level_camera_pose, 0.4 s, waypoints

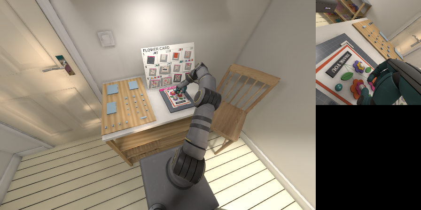R 161 547 569, -4 100 -1, -98 -4 -20, 8, tips 14 25 90, 15 54 92, 6 36 62. Base. Head -18 50. Camera 578, 0 77 64, 100 0 0
R540637392496600499402496480008t500500500i500500500m500500500 B500500500 E500500

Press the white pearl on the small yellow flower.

R539633390496600501401496509008 E501500
